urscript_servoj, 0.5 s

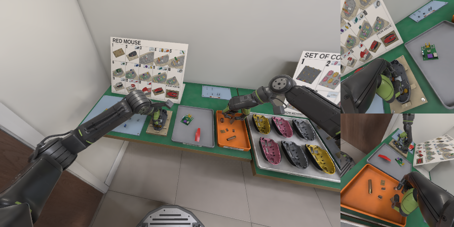R joints 60 58 -60 85 104 -71 -56, 497 -285 44, 0 -1 -100, 28 96 -1, 6, tips 17 32 107, 18 62 108, 6 44 74, -10 40 66, -22 39 60. L joints 51 26 -58 100 37 -80 53, 515 50 10, -12 -13 -98, -98 15 10, 1, tips 17 -35 106, 18 -57 108, 7 -44 67, -10 -42 59, -21 -40 54. Torso joints 381. Base. Head 0 48. Camera 102 -2 523, 67 0 -74, 0 -100 0
servoj([1.0550, 1.0161, -1.0477, 1.4784, 1.8218, -1.2352, -0.9839]) # right
rq_move(240) # right
set_thumb([0.017, 0.032, 0.107]) # right
set_index([0.018, 0.062, 0.108]) # right
set_middle([0.006, 0.044, 0.074]) # right
set_ring([-0.010, 0.040, 0.066]) # right
set_little([-0.022, 0.039, 0.060]) # right
servoj([0.8947, 0.4543, -1.0082, 1.7487, 0.6529, -1.3995, 0.9203]) # left
rq_move(251) # left
set_thumb([0.017, -0.035, 0.106]) # left
set_index([0.018, -0.057, 0.108]) # left
set_middle([0.007, -0.044, 0.067]) # left
set_ring([-0.010, -0.042, 0.059]) # left
set_little([-0.021, -0.040, 0.054]) # left
set_torso([0.381])
set_base([0.000, 0.000, 0.0000])
set_head([-0.0018, 0.8359])

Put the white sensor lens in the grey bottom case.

servoj([1.0554, 1.0150, -1.0479, 1.4768, 1.8217, -1.2356, -0.9843]) # right
rq_move(241) # right
set_index([0.018, 0.061, 0.107]) # right
set_little([-0.021, 0.039, 0.060]) # right
servoj([0.8939, 0.4541, -1.0089, 1.7464, 0.6531, -1.3990, 0.9193]) # left
rq_move(241) # left
set_thumb([0.017, -0.032, 0.106]) # left
set_index([0.018, -0.061, 0.108]) # left
set_middle([0.007, -0.045, 0.067]) # left
set_ring([-0.010, -0.042, 0.058]) # left
set_base([0.000, 0.000, -0.0003])
set_head([-0.0048, 0.8344])
